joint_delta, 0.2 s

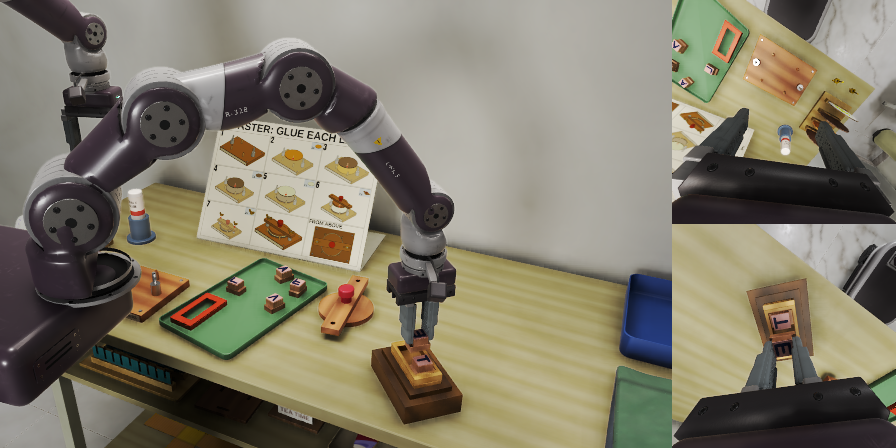R joints 56 47 19 76 1 37 -92, 324 -581 111, 1 0 -100, -58 81 -1, 25. L joints -16 20 10 98 0 52 28, 443 74 297, 0 0 -100, -20 98 0, 94. Torso joints 747. Base. Camera -508 -716 715, 85 28 -44, 32 -95 1

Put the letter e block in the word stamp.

R499503502500500495501475 B500500500
